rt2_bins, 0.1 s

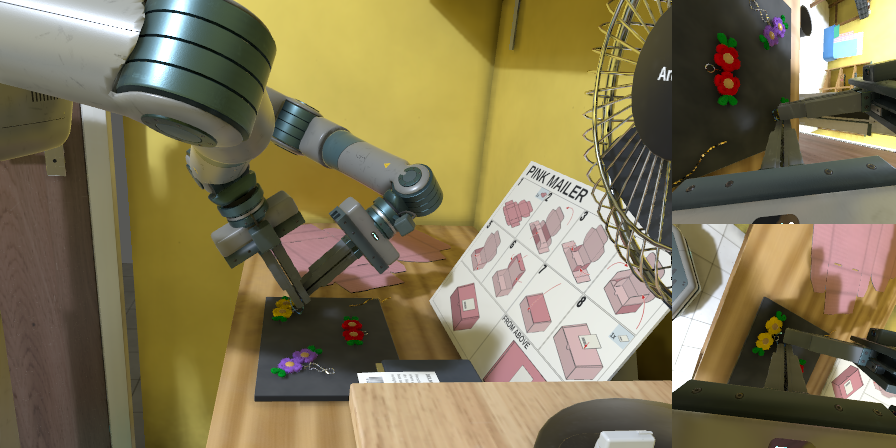R 501 109 45, 41 29 -87, 74 46 50, 2. L 497 140 42, -68 -34 -65, -57 -30 76, 2. Base. Camera 677 -667 416, -15 94 -30, 98 17 5

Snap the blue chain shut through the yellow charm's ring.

0 127 127 128 128 128 128 247 128 128 128 128 128 128 255 128 128 128
